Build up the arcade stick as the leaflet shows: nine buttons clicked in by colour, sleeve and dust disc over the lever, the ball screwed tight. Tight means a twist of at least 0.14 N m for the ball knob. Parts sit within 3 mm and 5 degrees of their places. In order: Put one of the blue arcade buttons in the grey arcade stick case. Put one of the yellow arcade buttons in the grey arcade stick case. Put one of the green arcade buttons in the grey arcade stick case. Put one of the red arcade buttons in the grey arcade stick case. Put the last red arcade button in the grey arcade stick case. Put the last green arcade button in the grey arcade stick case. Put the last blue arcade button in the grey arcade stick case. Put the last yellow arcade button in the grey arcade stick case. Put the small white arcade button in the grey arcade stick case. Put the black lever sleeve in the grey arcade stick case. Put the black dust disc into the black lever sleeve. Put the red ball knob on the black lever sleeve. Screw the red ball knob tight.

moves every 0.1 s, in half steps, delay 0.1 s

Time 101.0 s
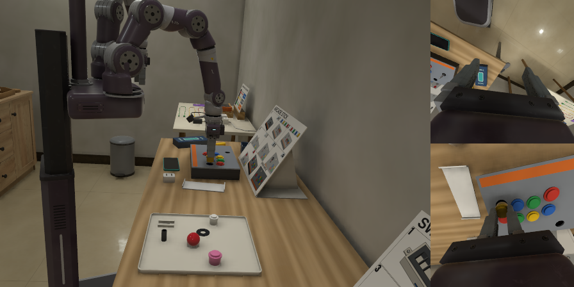C517 R503611572500600499491501600023e480490557 L412558671500600500458500591094e398445632

R497498496
hold
R499498497
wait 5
R499504497
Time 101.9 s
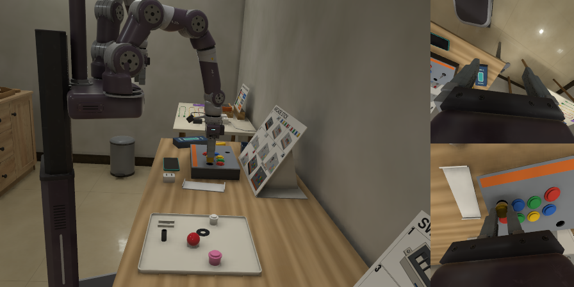C517 R503611572500600499491501600023e480490557 L412558671500600500458500591094e398445632

R499510497
R499514497
R498516499
R498522499
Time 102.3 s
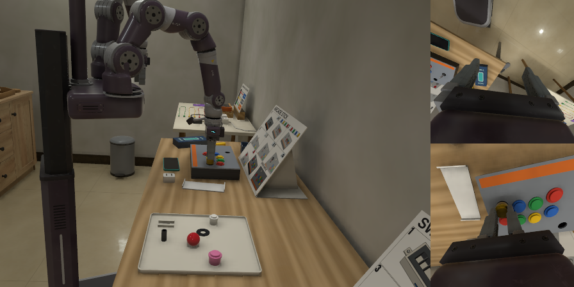C517 R503613572500600499491501600023e481492557 L412558671500600500458500591094e398445632

R498526499
R499528497
R497528496
R499520497
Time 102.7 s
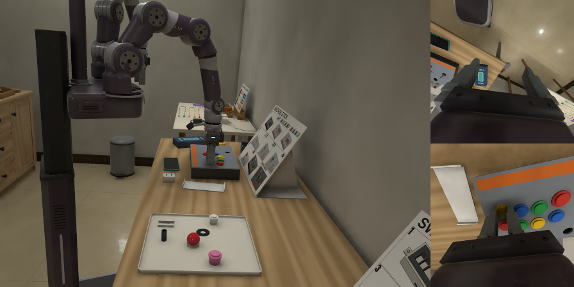C517 R503618572500600500490500600023e482496558 L412558671500600500458500591094e398445632

R499516497
R499506497
R499496497
R498492499
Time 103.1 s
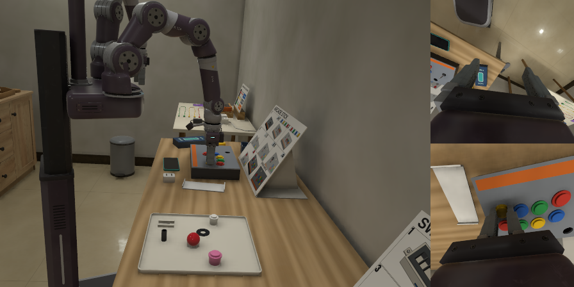C517 R503618572500600500490500600023e483496558 L412558671500600500458500591094e398445632

hold
hold
hold
R498492499502500501510
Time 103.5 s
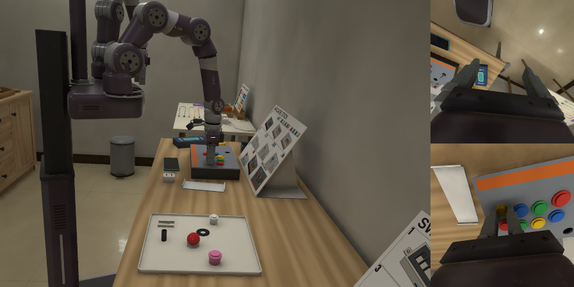C517 R503618572500600500490500600023e482496558 L412558671500600500458500591094e398445631

R498492499502500501505
hold
hold
hold
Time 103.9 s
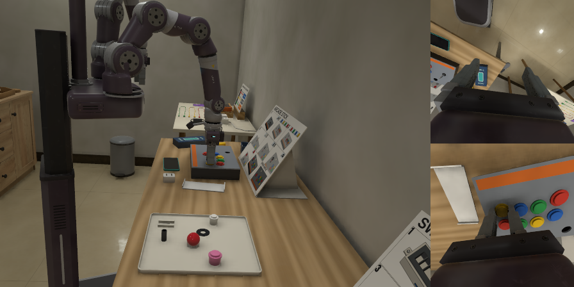C517 R503617572500600500490500600028e482495558 L412558671500600500458500591094e398445632

R499500497
hold
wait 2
R499488497
R498472495
